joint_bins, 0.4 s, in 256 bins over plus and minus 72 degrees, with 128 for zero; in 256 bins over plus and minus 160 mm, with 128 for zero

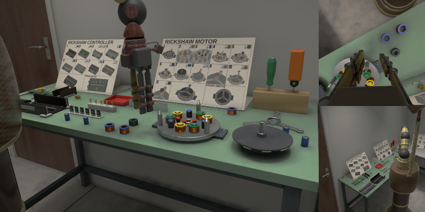R joints 96 35 41 79 -1 25 147, -28 -578 103, -1 -1 -100, 88 47 -1, 43. Torso joints 408. Base. Camera -817 -547 361, 94 -11 -32, -13 -99 -5

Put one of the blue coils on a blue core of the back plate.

124 128 136 135 127 115 119 83 128 128 128 128
